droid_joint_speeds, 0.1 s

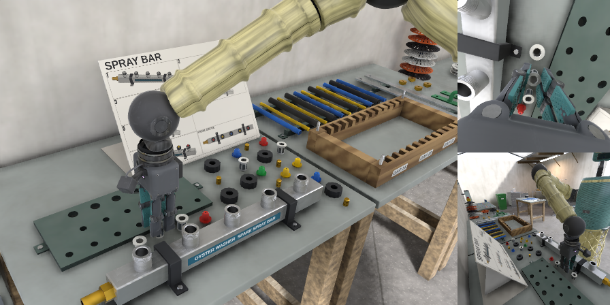R joints 115 8 52 89 -60 -60 -12, 763 100 56, 0 0 -100, 97 -24 0, 22. Torso joints 633. Base. Camera 273 530 613, 52 -68 -52, -77 -63 6

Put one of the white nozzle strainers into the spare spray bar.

[0.05, -0.03, 0.18, -0.03, 0.02, -0.18, 0.08, 0.82, 0.011, 0.000, 0.000, 0.00]
